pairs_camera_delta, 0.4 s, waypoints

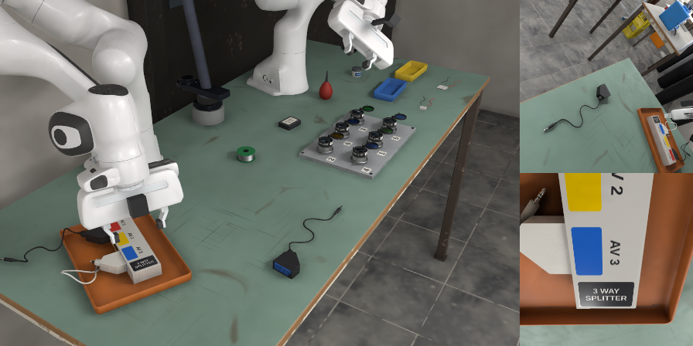R -241 111 1122, 12 94 33, 87 -26 42, 80. L 234 -277 1354, -23 84 -48, -75 -47 -46, 48. Camera 1659, 0 -85 -53

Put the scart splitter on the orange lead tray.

R: position x=-3 y=-34 z=-16 rotation rx=+0.1 ry=+0.0 rz=+0.0 | L: position x=+0 y=+0 z=+0 rotation rx=+0.0 ry=+0.0 rz=+0.0
